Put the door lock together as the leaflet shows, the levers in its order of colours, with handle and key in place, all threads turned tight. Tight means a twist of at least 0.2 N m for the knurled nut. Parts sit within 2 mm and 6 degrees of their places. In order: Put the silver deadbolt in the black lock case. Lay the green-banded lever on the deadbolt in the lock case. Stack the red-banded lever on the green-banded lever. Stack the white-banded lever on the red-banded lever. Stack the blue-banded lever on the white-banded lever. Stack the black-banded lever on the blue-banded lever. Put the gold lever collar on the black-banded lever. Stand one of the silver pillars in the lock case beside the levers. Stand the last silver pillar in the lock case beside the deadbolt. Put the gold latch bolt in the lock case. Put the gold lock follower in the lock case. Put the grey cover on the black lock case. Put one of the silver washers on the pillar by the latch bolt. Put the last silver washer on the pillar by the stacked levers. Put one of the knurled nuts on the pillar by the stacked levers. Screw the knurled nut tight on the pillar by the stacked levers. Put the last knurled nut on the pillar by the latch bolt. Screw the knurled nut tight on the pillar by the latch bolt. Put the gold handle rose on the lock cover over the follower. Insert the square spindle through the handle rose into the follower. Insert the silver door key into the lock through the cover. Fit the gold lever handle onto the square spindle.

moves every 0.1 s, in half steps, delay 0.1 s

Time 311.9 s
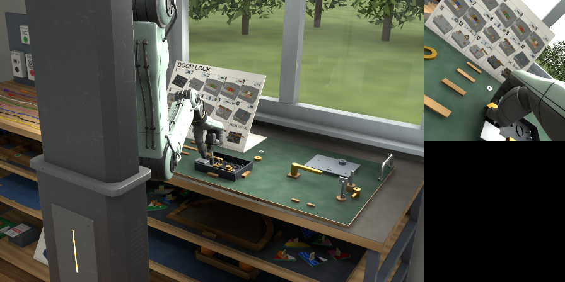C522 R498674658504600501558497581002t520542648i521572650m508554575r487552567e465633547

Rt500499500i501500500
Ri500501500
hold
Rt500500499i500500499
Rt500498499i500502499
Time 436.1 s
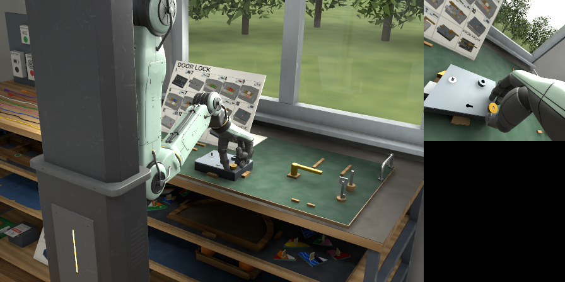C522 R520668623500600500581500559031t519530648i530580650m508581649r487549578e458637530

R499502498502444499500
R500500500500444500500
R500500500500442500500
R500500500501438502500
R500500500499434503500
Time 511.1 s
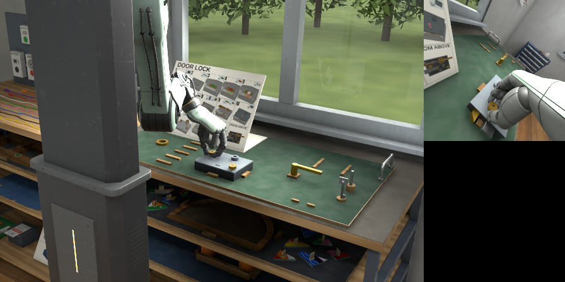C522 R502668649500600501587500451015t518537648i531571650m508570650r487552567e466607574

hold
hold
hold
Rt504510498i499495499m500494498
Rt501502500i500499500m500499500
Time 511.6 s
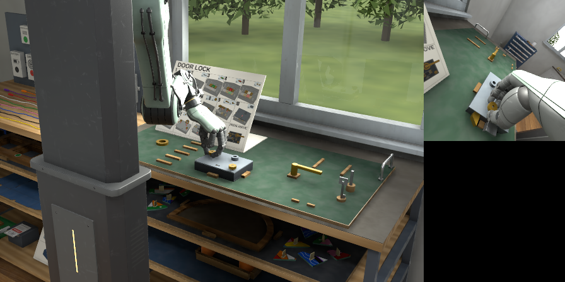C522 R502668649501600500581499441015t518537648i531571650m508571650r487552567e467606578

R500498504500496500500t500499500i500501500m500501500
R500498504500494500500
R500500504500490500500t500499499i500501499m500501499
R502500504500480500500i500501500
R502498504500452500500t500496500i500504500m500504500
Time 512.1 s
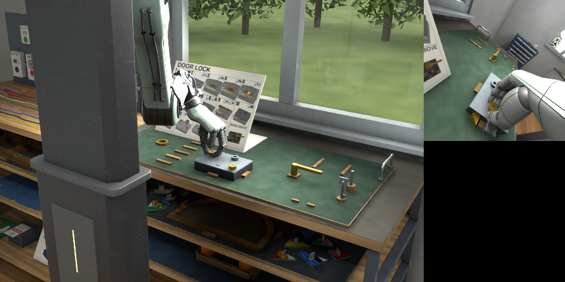C522 R502668649501600500583499445019t517535648i531573650m508573650r487552567e466606577

R499498503500424500500t501495500i500507500m500509499r500498505
R497500499500414500500i499506500m500509500r500497508
R499500498500416500500t502498501r500498509
R502500499503420501500t501501500m500501500r500499507
R502500499503426501500m500498500r500500505
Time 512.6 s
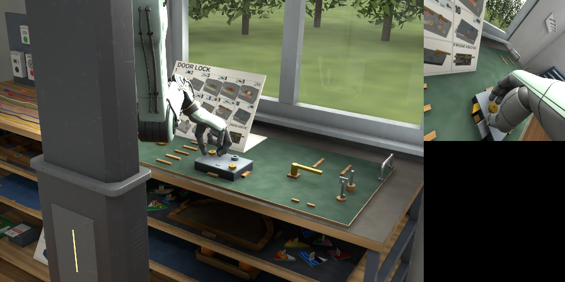C522 R502668650500600499600500499031t518530648i531580650m508582650r487549573e465612558

R499502498502430499500t501501500
R499502498502436499500
R500500500500442500500
R500500500500446500500
R502502499501448502500
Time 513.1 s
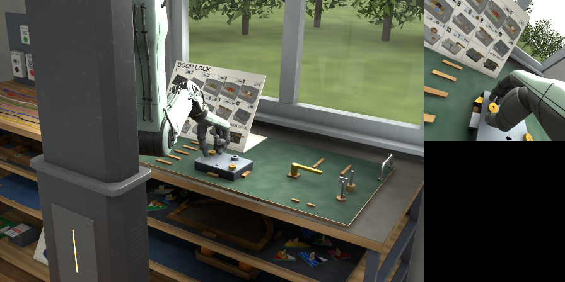C522 R502668650501600500576500565030t520531649i531580650m508581650r487549579e464614543

R502502499501448502500
R500500500503448501500
R500500500502448499500
R500500500500448500500
R500500500500448500500
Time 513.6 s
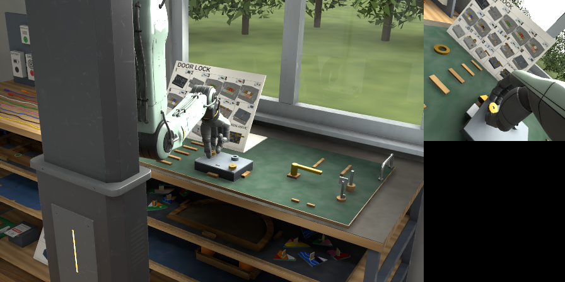C522 R502668650500600501535499594030t520531649i531580650m508581650r487549579e464614540

R502500499500448500500
R502502499498446501500
R500500500498444501500
R500500500498440501500
R500500500498434501500
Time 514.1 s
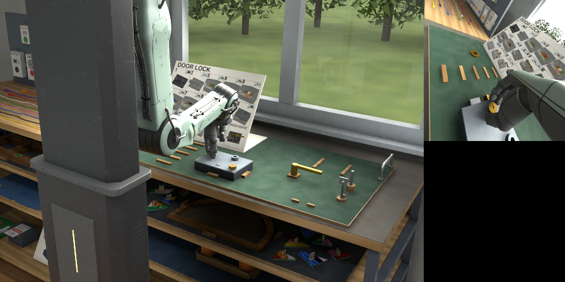C522 R502668650500600500484500599030t520531649i531580650m508581650r487549579e468614546

R502500499500428500500
R502500499498422501500
R500500500498416501500
R501500502498410501500
R501500502498414501500
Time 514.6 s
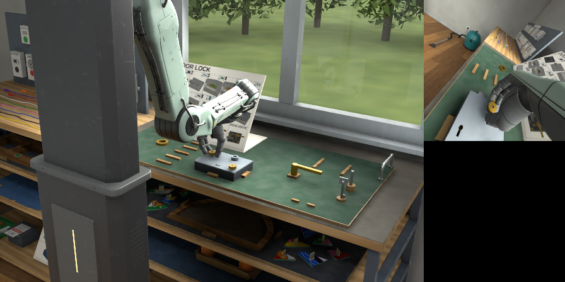C522 R502668650500600501423499564030t520531649i531580650m508581650r487549579e480610563

R500498500498446501500
R499500498
R499500498497496499500
hold
hold
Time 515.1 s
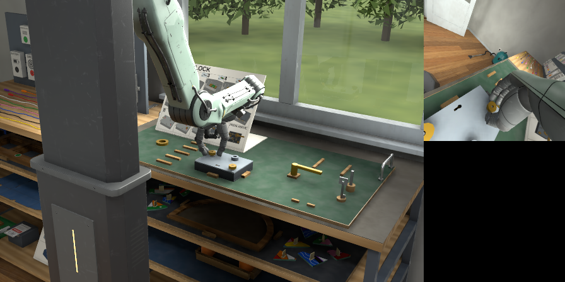C522 R502668650500600500404499527030t520531649i531580650m508581650r487549579e487604574

R500502500500502500500t500501500i500498500m501498500
R500502500500504500500t500504500i500495500m501495500
R500500500500504500500m500495500
R499498498500508500500t500504500i500495500m500495500
R499500498500516500500t500504500i500495500m500495500
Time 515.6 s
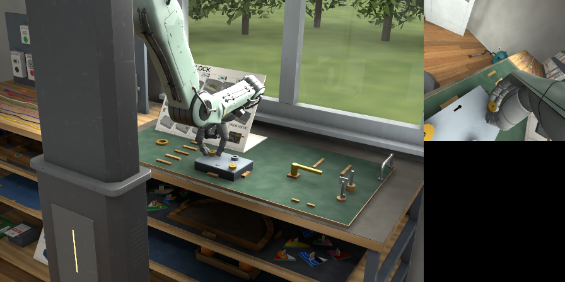C522 R502668650500600500404500529025t520533649i531577650m509578650r487549579e487604574

R500502500500528500500t500499500i500495500m500495500
R500500500500554500500i500499500m500495500
R500502500500578500500m500495500
R500500500502584499500m500498500
R501500497502582499500t501508499i499495499m500498499r500500499
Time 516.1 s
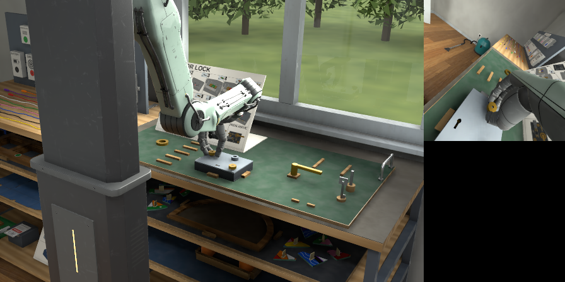C522 R502668650499600500424500565020t519533649i531573650m508571650r487549579e481609563

R499500498500576500500t502516497i499492498m499495497r500500496
R500500500502568499500t502520494i499490497m499491495
R500500500501564497500t503518495r500500496
R498500501501562497500t503519495i498490497m500491496r500500497
R498500501502558499500r500500497
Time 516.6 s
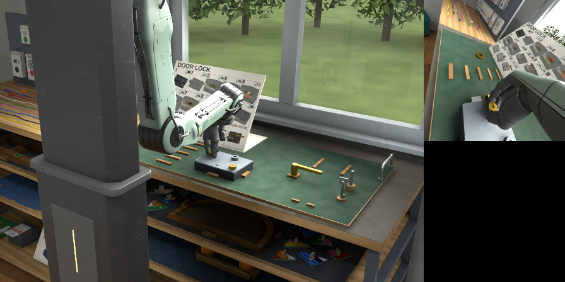C522 R503668649499600500484500599015t518536648i531571650m508570649r487549575e468614547

R498498501502554499500t504518495r500500497
R498500501499552498500t505519495r500501497
R499500503499550498500
R498500501502550499500m499491496r500501497
R498500501502552499500
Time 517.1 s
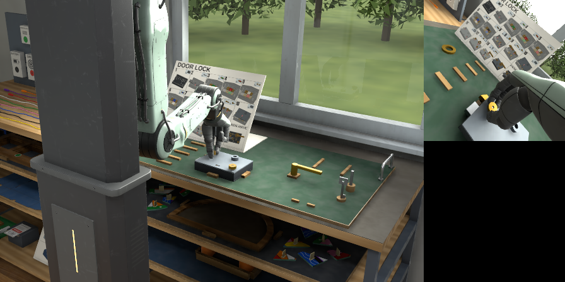C522 R503668650500600500535500594015t518536649i531570650m509570650r487550571e464614540

R499500503499552498500
R497500504497552499500r499501498
R497500504499556498500
R499500503499558498500
R497498504500560500500
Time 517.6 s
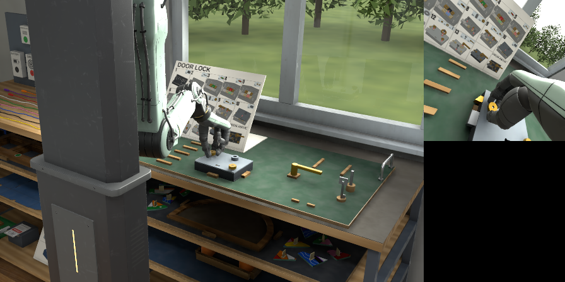C522 R503668649500600501576500564015t517536649i531570650m508570650r486551567e464614542

R497500504498566501500
R498500505497570499500t506518495r500501500
R498498505497574499500
R498498505498580501500
R498500505498586501500
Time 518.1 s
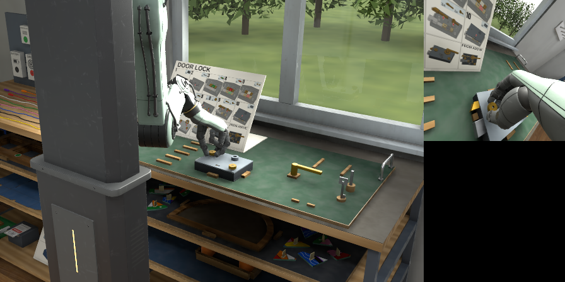C522 R503668649500600501600500506015t518536649i531570650m508570650r486552567e465612557

R498498505497588499500
R498498505497576499500
R499498507498542501500
R499498507498514501500
Rt507518494
